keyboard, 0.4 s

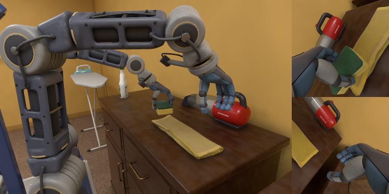R 164 156 411, 0 100 0, 89 0 46, 40, tips 13 13 105, 18 66 106, 3 66 105, -10 66 102. L 61 248 691, 0 100 0, -99 0 -17, 52, tips 13 -7 105, 17 -72 105, 3 -72 105, -11 -68 102. Camera 348, -1 28 96, 100 5 0

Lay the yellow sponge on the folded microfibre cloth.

L> d54 f21 s60 q12 x15
